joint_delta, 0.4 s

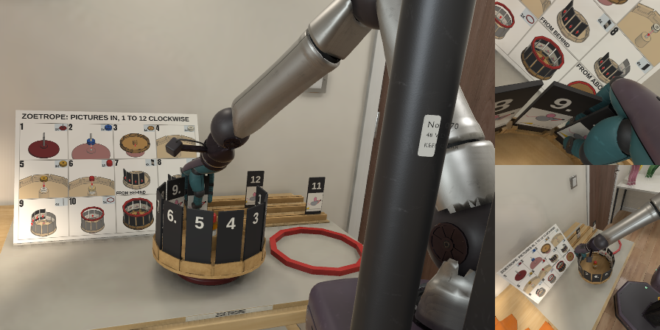R joints -27 36 17 99 -71 17 73, 514 361 106, 5 1 -100, 88 47 5, 5, tips 15 34 125, 21 54 127, 4 55 125, -13 52 122, -27 52 109. Torso joints 667. Base. Camera -407 314 460, 96 -7 -26, -5 -100 8

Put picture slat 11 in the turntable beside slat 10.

R500500500500500500501513t500496499i500510499m500508500r500512499l500514500
